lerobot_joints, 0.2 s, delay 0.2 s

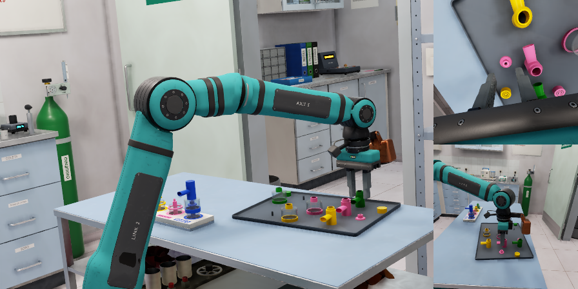R joints 23 17 87 0 75 -19, 760 -302 78, 0 0 -100, 8 100 0, 34. Camera -708 -1081 530, 74 65 -17, 64 -76 -8
{"j1.pos": 23.3, "j2.pos": 16.7, "j3.pos": 87.5, "j4.pos": -0.1, "j5.pos": 75.4, "j6.pos": -18.5, "grip.pos": 31}

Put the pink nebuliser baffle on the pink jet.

{"j1.pos": 23.3, "j2.pos": 17.8, "j3.pos": 91.5, "j4.pos": -0.1, "j5.pos": 70.4, "j6.pos": -18.5, "grip.pos": 31}
